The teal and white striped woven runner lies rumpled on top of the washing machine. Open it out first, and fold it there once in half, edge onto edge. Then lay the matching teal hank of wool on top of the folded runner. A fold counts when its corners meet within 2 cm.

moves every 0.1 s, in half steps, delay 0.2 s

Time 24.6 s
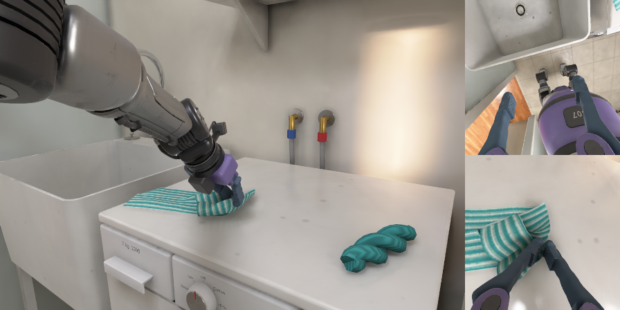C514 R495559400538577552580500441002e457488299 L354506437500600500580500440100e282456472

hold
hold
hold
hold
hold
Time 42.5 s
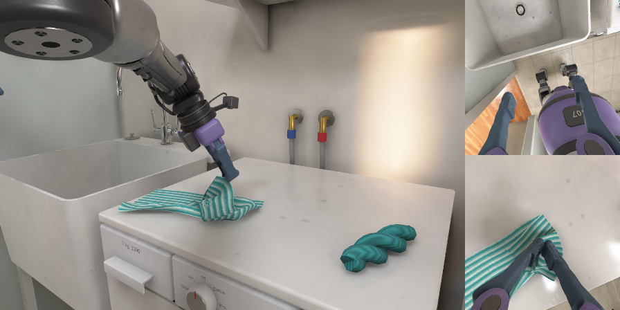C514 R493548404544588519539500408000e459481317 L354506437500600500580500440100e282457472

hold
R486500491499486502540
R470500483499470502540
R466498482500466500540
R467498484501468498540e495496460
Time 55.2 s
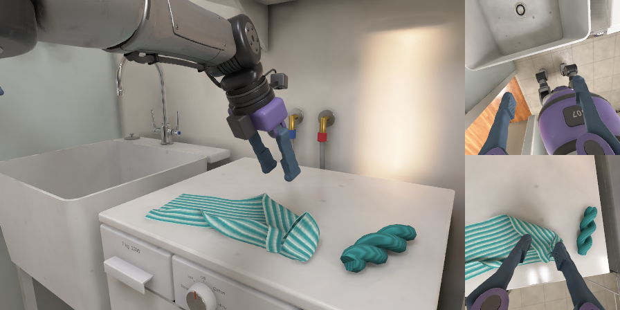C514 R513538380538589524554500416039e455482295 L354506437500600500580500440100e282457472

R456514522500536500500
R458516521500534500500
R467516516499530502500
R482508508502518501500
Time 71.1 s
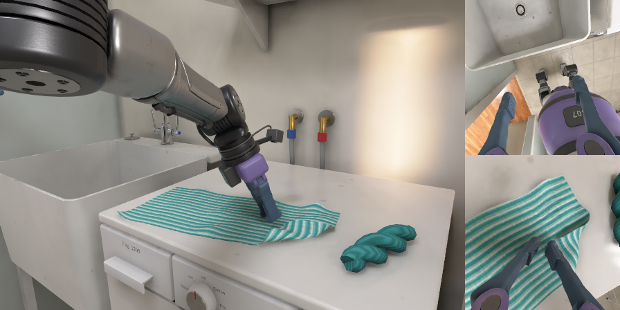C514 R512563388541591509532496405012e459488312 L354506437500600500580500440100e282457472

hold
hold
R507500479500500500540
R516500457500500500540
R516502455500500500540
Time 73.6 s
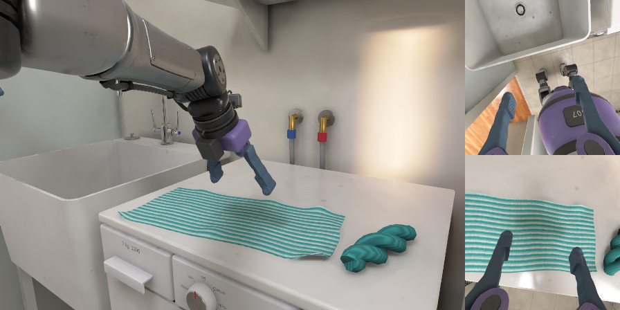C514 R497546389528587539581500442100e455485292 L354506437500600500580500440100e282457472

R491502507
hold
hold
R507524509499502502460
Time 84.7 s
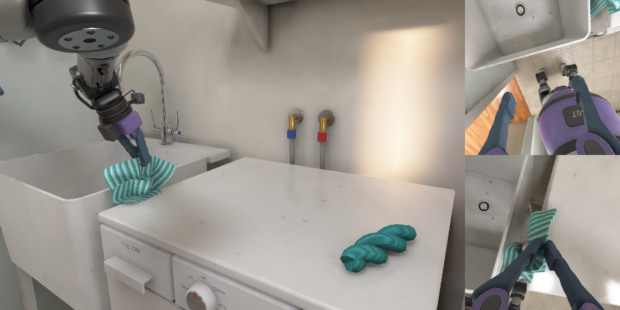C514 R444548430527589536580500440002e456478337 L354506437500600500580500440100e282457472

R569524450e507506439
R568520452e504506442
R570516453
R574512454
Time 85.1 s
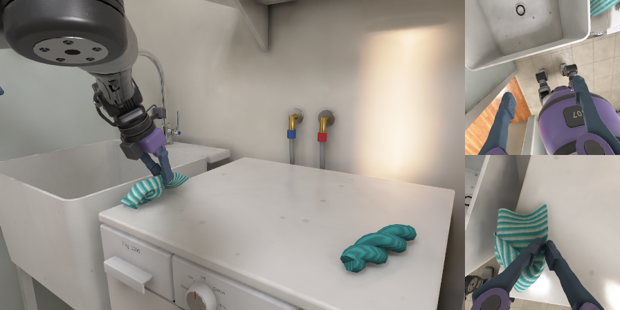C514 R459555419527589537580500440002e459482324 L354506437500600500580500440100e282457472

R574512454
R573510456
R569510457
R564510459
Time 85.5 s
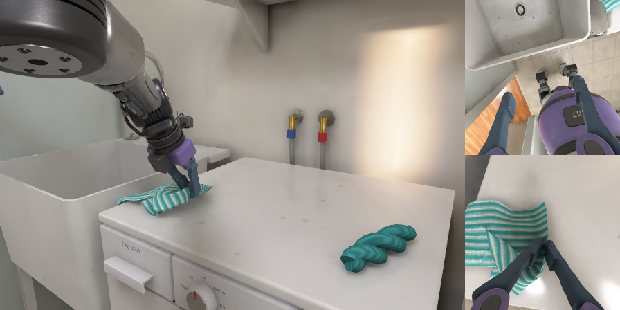C514 R473558410527589536580500440002e459484312 L354506437500600500580500440100e282457472

R553510466e497498480
R542510472
R533508478
R528508480
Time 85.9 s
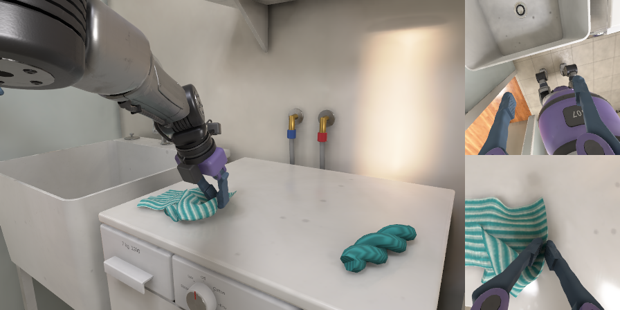C514 R489561399526589536580501440002e458486305 L354506437500600500580500440100e282457472

R515506488
R506502496
R500500500
hold
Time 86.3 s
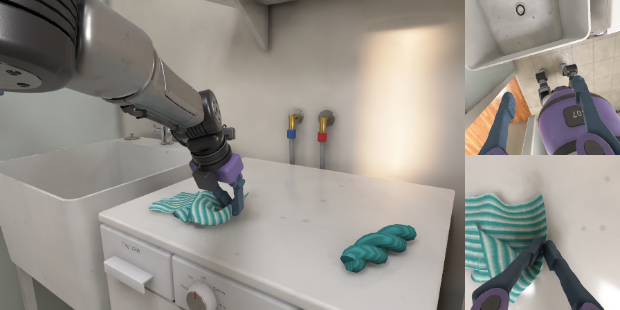C514 R494562395527589536580501440002e458486303 L354506437500600500580500440100e282457472

hold
hold
R500500500501500498523
hold
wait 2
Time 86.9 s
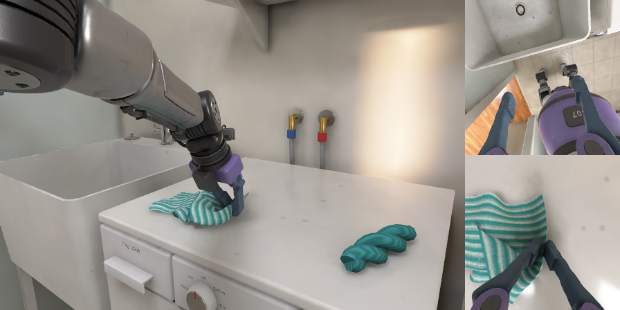C514 R494562395527589537580500440002e457486303 L354506437500600500580500440100e282457472

hold
hold
hold
R511500493
R521498484
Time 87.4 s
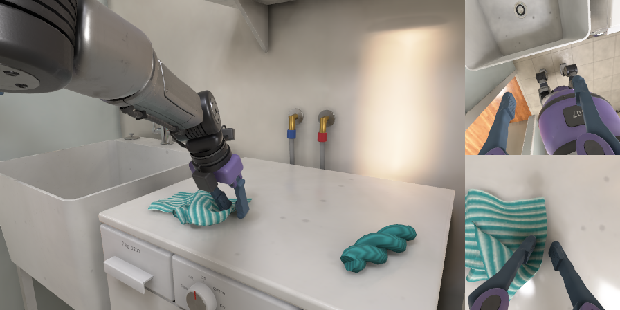C514 R494562395527589537580500440025e457486303 L354506437500600500580500440100e282457472

R523492483
R520482486
R514462490
R502442494
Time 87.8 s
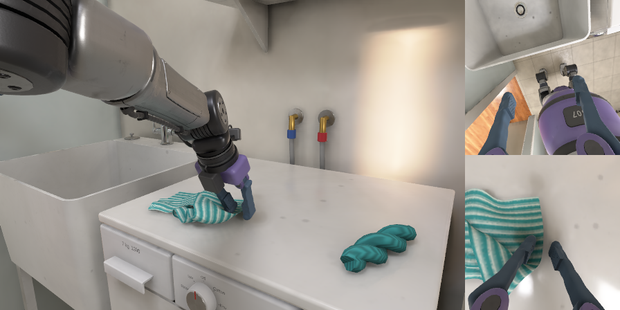C514 R498562393527589537580500440025e457487301 L354506437500600500580500440100e282457472

R485432501503500499500
R473432503506500496500
R471444504
R478460503503500497500
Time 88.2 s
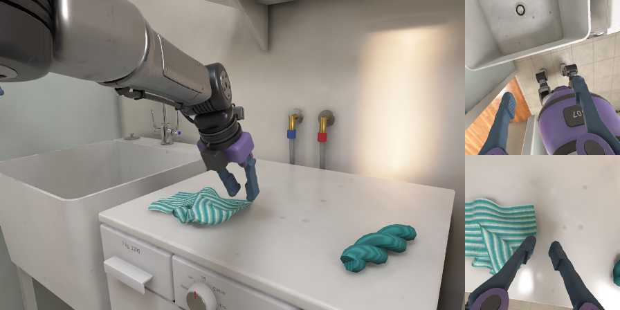C514 R498550391528588538580500440025e456485297 L354506437500600500580500440100e282457472

R487480502
R496494501
hold
hold
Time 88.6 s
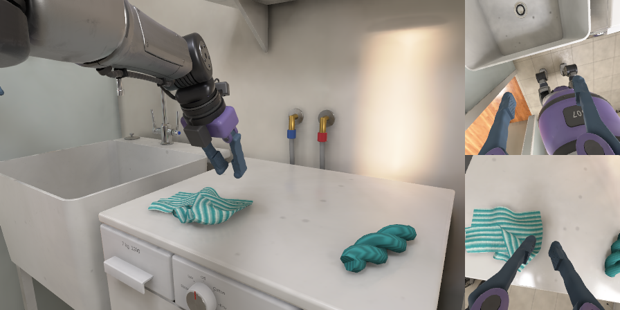C514 R493541392530587540580500440025e455484293 L354506437500600500580500440100e282457472

R503526503499498502517
R505552504499496504500
R505566504499496504500e505502517
R505566504499498504500
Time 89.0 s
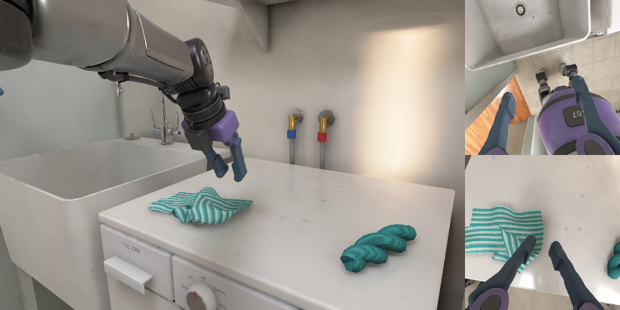C514 R494544392529587540581500441031e455484294 L354506437500600500580500440100e282457472

R506552502499498504500
R502540501
R502532501
R500528500
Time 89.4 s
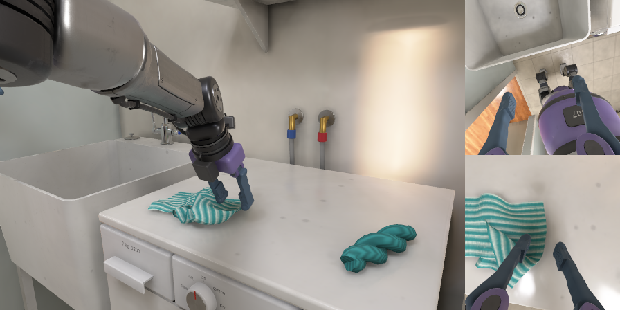C514 R495557393525588540582502443042e456485298 L354506437500600500580500440100e282457472

R500522500
R500520500
R500512500
hold
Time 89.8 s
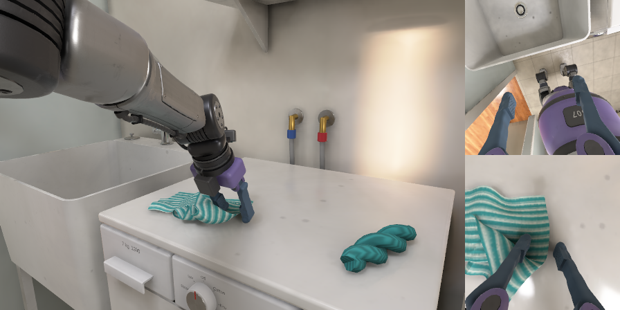C514 R495563393525588540582502443042e457487300 L354506437500600500580500440100e282457472

hold
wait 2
R489504507498498499460
R481504512498498499460
R478504513500500500460
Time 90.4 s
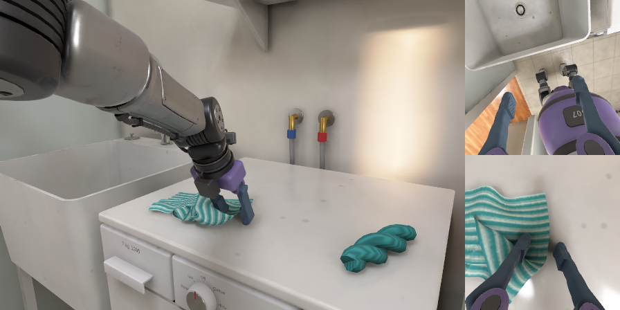C514 R495564393525588540582502443042e457487300 L354506437500600500580500440100e282457472

R483504511
hold
R497500501
hold
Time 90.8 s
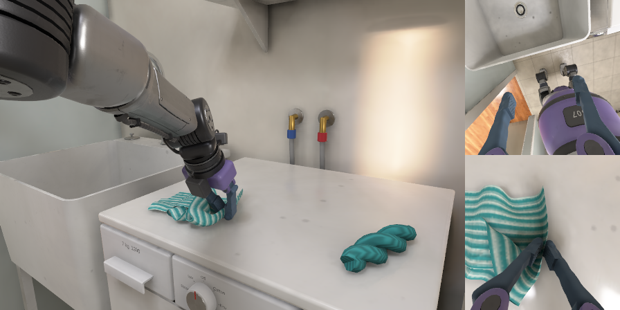C514 R491564396525588540582502443002e457487301 L354506437500600500580500440100e282457472

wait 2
R495472502497500501500
R489442507496500501500
R485424507496500501500
R483420507496500501500e498474499
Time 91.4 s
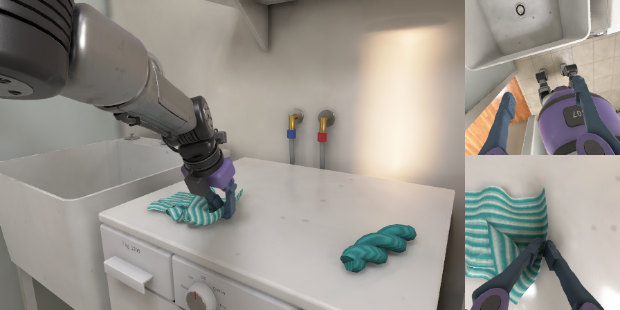C514 R490562396525588540582502443002e457487301 L354506437500600500580500440100e282457472

R480418508496500501500e497468501
R476418506496502501500e499476504
R471418504495504502500e498482499
R469420504e498476506
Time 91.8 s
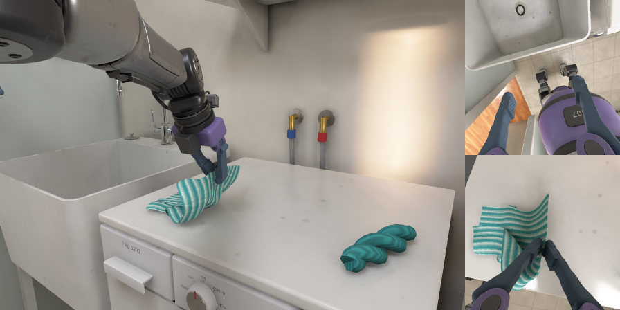C514 R486544398525590537582500443002e457481300 L354506437500600500580500440100e282457472

R469420504497502501500
R471420503497504501500
R475420499
R480422497497500501500
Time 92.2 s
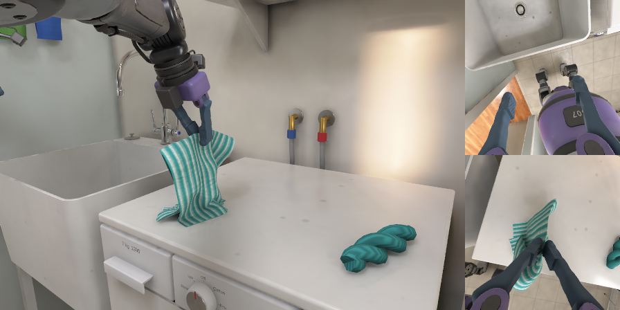C514 R480526399525591534581500441002e456477300 L354506437500600500580500440100e282457472

R485434495
R491450497
R496474499
R498492499
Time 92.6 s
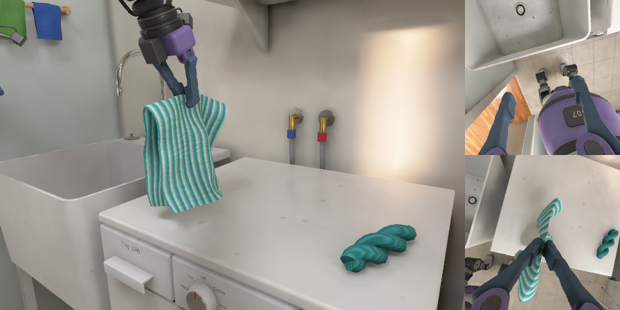C514 R475509398524591533580500441002e455472301 L354506437500600500580500440100e282457472

hold
hold
hold
hold
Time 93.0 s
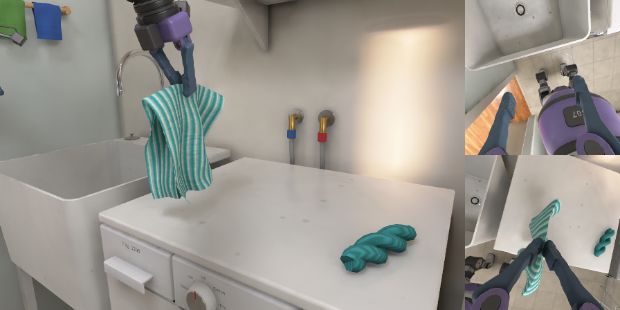C514 R474506398524591533580500441002e455471301 L354506437500600500580500440100e282457472

hold
hold
hold
hold
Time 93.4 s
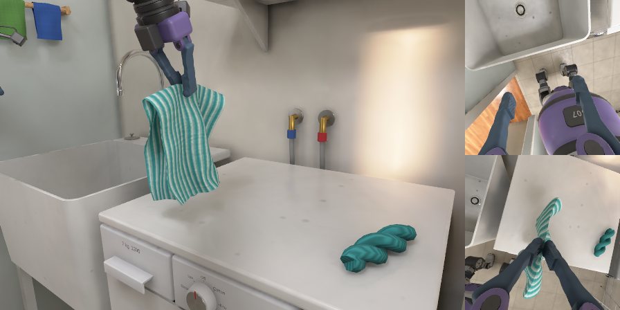C514 R474506398524591533580500441002e455471301 L354506437500600500580500440100e282457472

hold
hold
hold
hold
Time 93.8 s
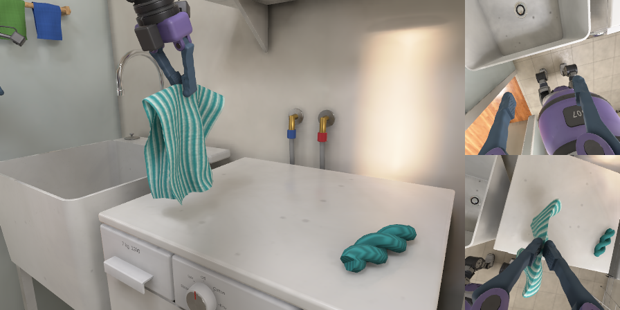C514 R474506398524591533580500441002e455471301 L354506437500600500580500440100e282457472

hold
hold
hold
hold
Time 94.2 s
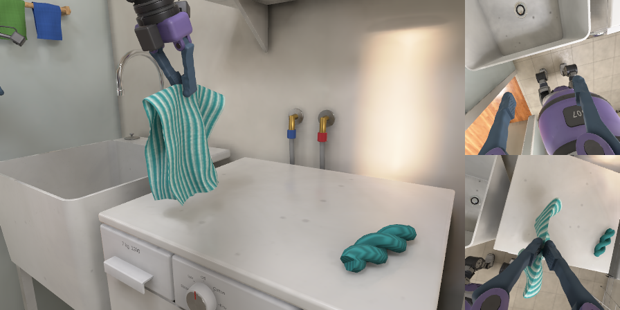C514 R474506398524591533580500441002e455471301 L354506437500600500580500440100e282457472

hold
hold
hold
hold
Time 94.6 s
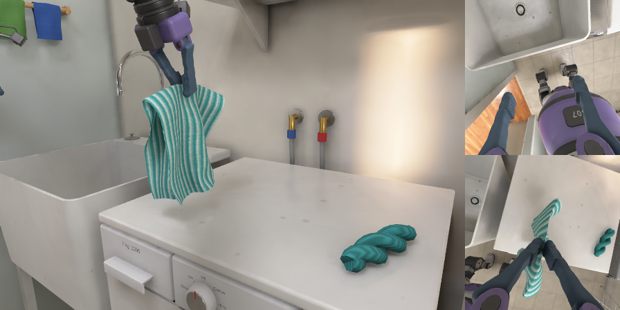C514 R474506398524591533580500441002e455471301 L354506437500600500580500440100e282457472

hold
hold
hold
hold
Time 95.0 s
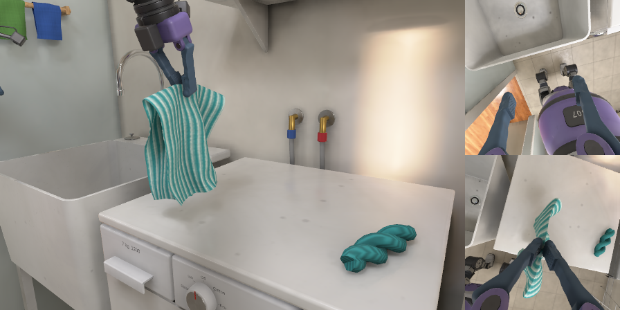C514 R474506398524591533580500441002e455471301 L354506437500600500580500440100e282457472

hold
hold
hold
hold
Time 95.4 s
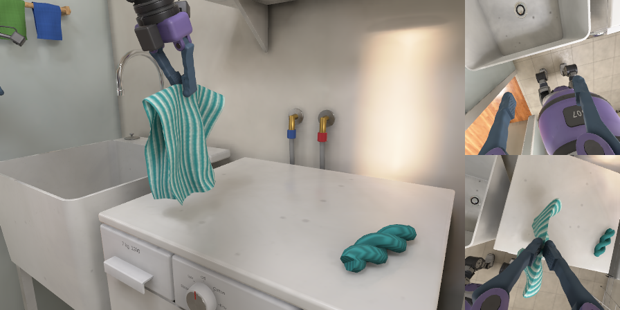C514 R474506398524591533580500441002e455471301 L354506437500600500580500440100e282457472

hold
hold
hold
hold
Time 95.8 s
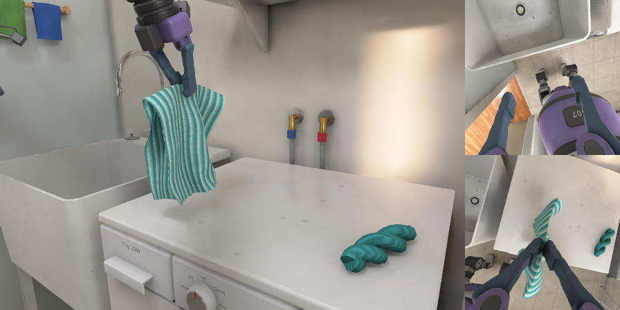C514 R474506398524591533580500441002e455471301 L354506437500600500580500440100e282457472

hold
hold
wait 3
R489500490500486500500
R478500477497470501500
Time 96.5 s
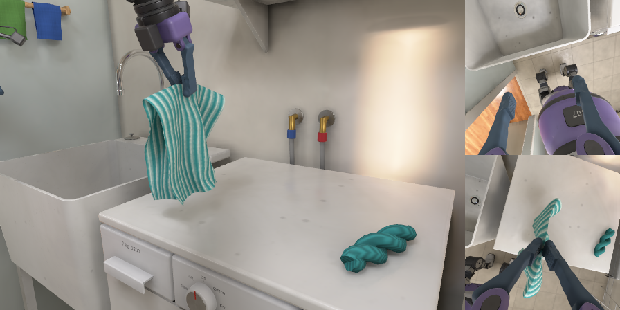C514 R474506398524591533580500441002e455471301 L354506437500600500580500440100e282457472

R474500472496462501500e493508466
R473500473496462501500
R473500475497464501500
R471500473497464503500
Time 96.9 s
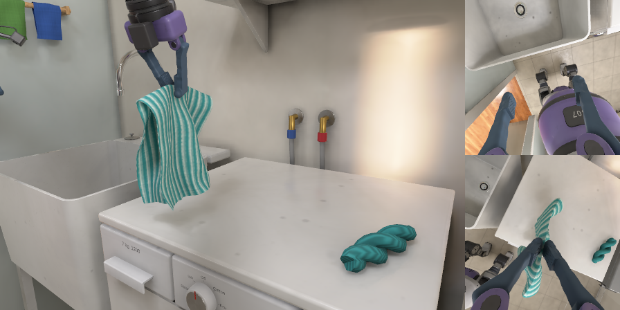C514 R470506393517592535592499460002e454473297 L354506437500600500580500440100e282457472

R471500473495462502500
R473500473496462501500
R473500473497464501500
R474500472497464501500
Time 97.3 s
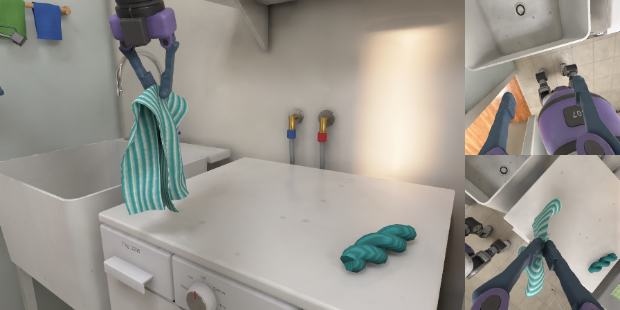C514 R463506387505593536599499488002e453476291 L354506437500600500580500440100e282457472

R476502472496462501500
R475502474496462501500
R475502476496464501500
R476504477498464499500
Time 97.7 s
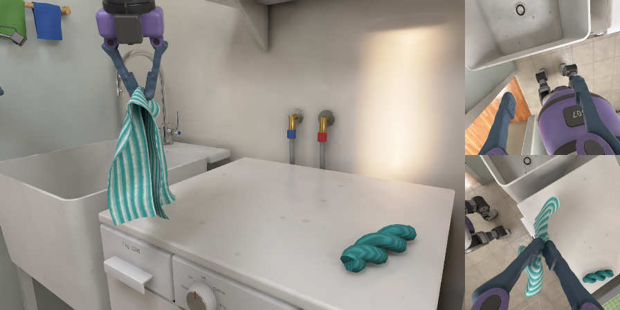C514 R457506381495594534599500516002e452478287 L354506437500600500580500440100e282457472

R476504477498462499500
R476504477496464499500
R476504477496464499500
R477504475498462499500
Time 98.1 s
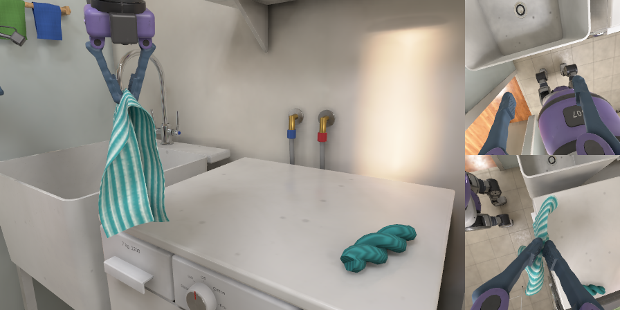C514 R453507376487594530592499540002e451480284 L354506437500600500580500440100e282457472

R477504475498462499500
R477506475498464499500
R476504477498464499500
R480502478496466499500
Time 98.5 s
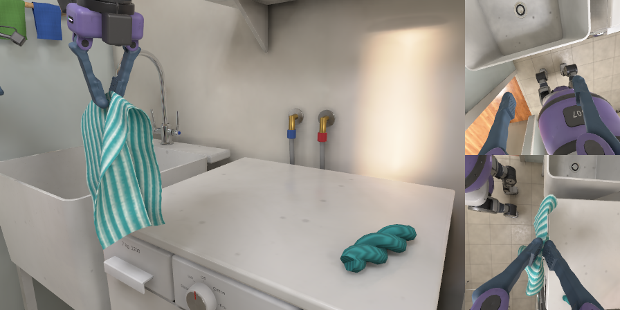C514 R447508370480595523574499567002e450482282 L354506437500600500580500440100e282457472

R488502487498480499500
hold
hold
hold
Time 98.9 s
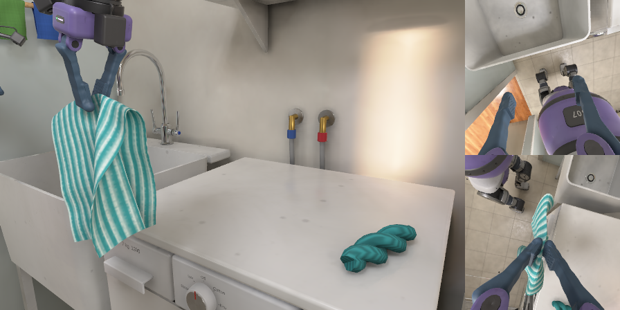C514 R443508367477596518560500580002e450482281 L354506437500600500580500440100e282457472

hold
hold
hold
hold
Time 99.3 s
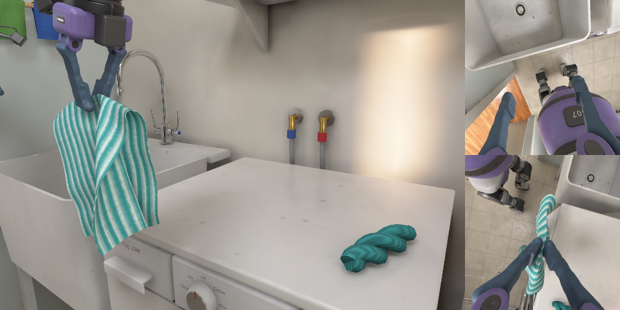C514 R443508367477596518560500580002e450482281 L354506437500600500580500440100e282457472

R500500500500498500500
hold
hold
hold
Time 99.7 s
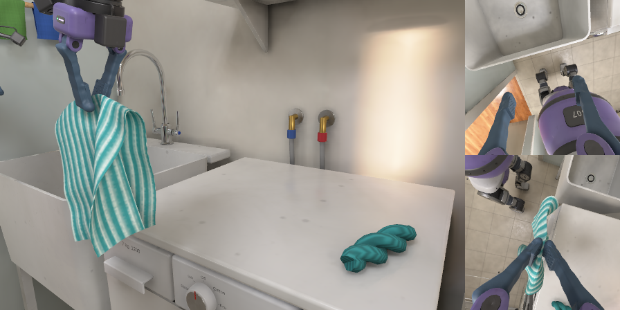C514 R443508367476596518560500580002e450482281 L354506437500600500580500440100e282457472

hold
hold
hold
hold
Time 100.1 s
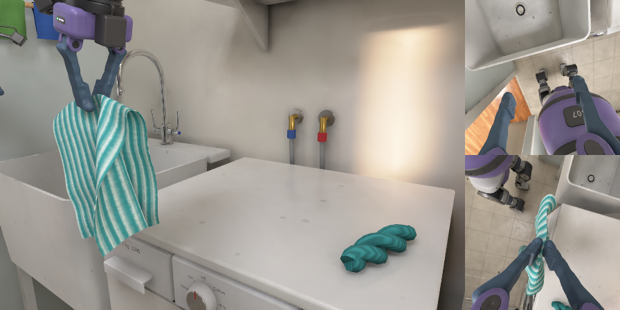C514 R443508367476596518559500580002e450482281 L354506437500600500580500440100e282457472

hold
hold
R498530506
R499562510501500503500
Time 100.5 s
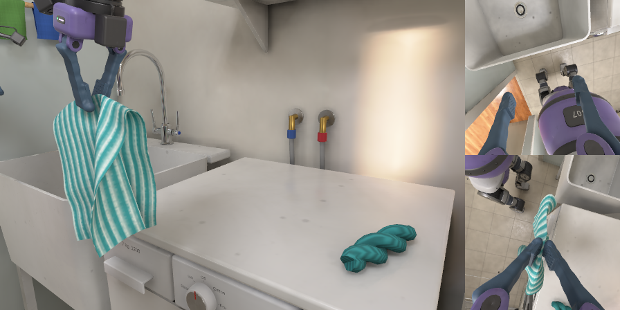C514 R443508367476596518559500580002e450482281 L354506437500600500580500440100e282457472

R502578511
R504586512
R506588513
R512584515e501502504
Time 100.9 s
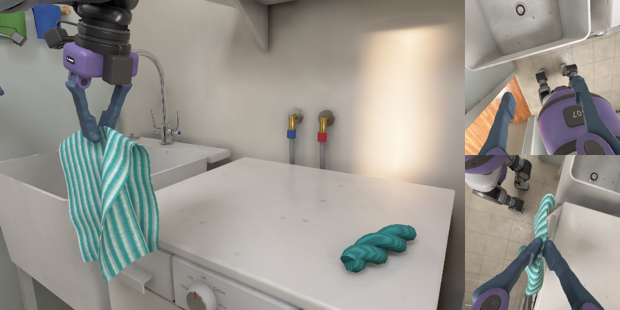C514 R443520369475595518559501580002e450484281 L354506437500600500580500440100e282457472

R522570527e510494520
R531554539e517492536
R533544546e520490550
R536542549
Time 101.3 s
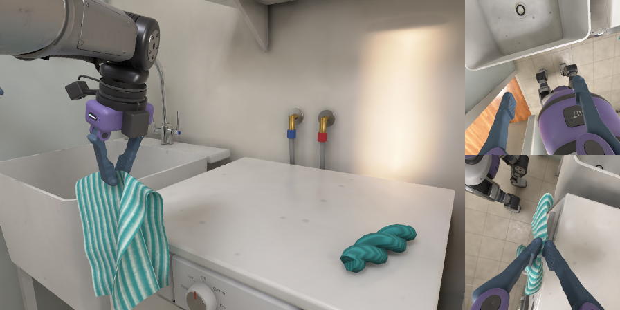C514 R447540374475595518559500580002e451485283 L354506437500600500580500440100e282457472

R537540551
R537538551
R538530554
R542524555
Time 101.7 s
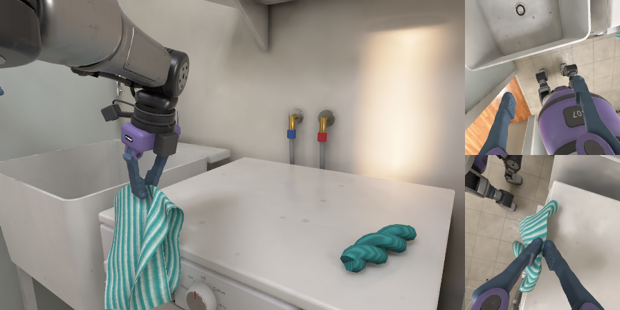C514 R455549385475595518559501580002e455483295 L354506437500600500580500440100e282457472

R543522558e510500567
R543520558e507496570
R543518558
R543516558
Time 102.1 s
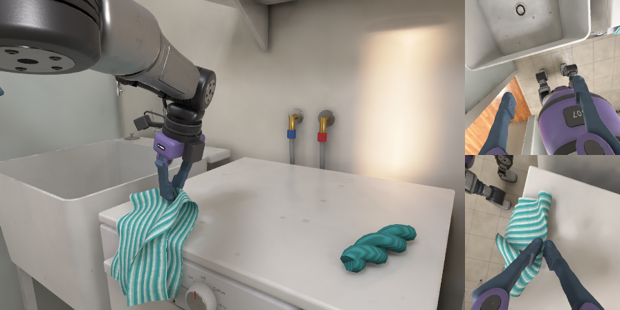C514 R464555397475595518559501580002e458484310 L354506437500600500580500440100e282457472

R541516557
R541514557
R541514557
R540512555
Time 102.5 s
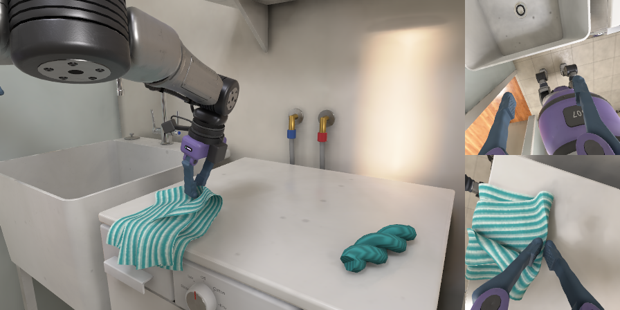C514 R474558410475595518559501580002e459486326 L354506437500600500580500440100e282457472

R535512544
R528512535
R523510530
R520508526
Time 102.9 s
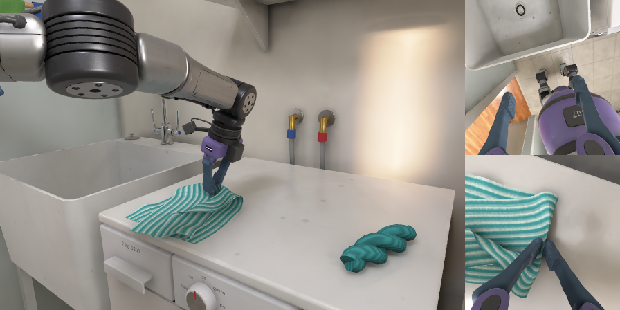C514 R482561421475595518559501580002e456490343 L354506437500600500580500440100e282457472

R512504515
hold
hold
R500500500
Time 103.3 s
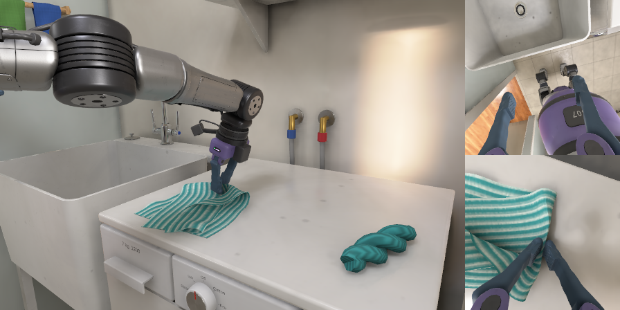C514 R485563426475595518559500580002e452494353 L354506437500600500580500440100e282457472

hold
hold
hold
hold
R500500500500500500523
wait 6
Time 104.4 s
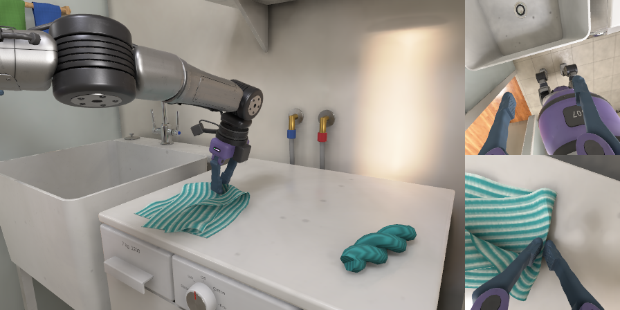C514 R485563426475595518560500580004e452494353 L354506437500600500580500440100e282457472

hold
R503500503503500499500
R512498515511500493500
R517496525519500488500
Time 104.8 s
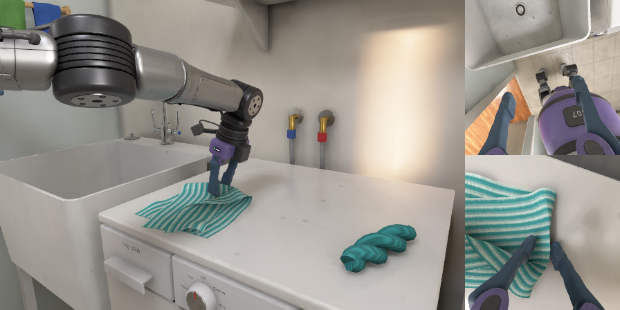C514 R485563426475595518560500580025e452494353 L354506437500600500580500440100e282457472

R517486523518500485500
R515472518514502490500
R509450512508502496500
R500440500502506501500
